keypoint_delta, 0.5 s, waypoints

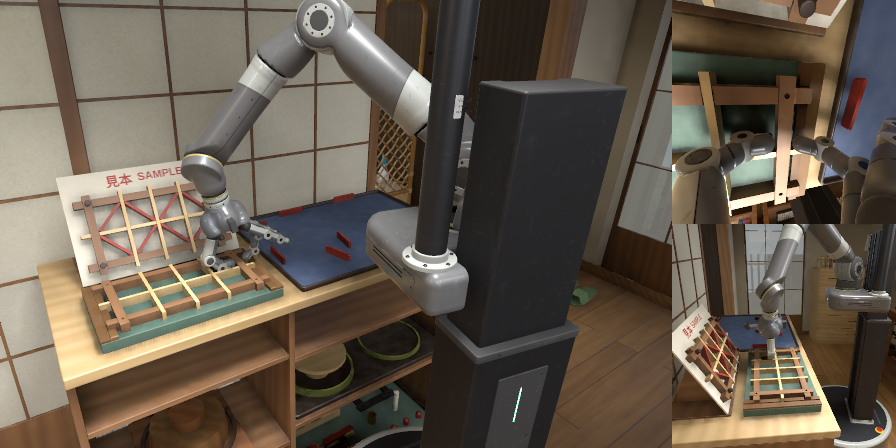R -226 587 1064, 21 97 14, 80 -25 55, 21, tips 0 -24 157, 30 124 158, 0 21 161, -30 125 157. Base. Camera 1432, 1 41 91, 100 -3 0

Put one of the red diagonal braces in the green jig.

R504480503507498505492503495t500503500i500500499m500494498r500499501 B500500500
